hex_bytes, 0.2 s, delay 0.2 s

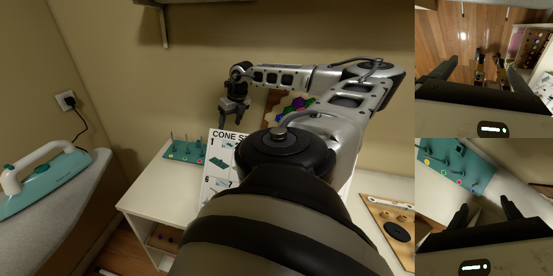R 90 321 545, -9 99 15, 86 0 51, 72. L -335 230 -100, 0 100 0, 41 0 91, 110. Base. Head -66 35. Camera 539, 0 58 81, 100 0 0

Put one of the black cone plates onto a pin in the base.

7F28227B97F18208A958E800800800800800800000800800800800800
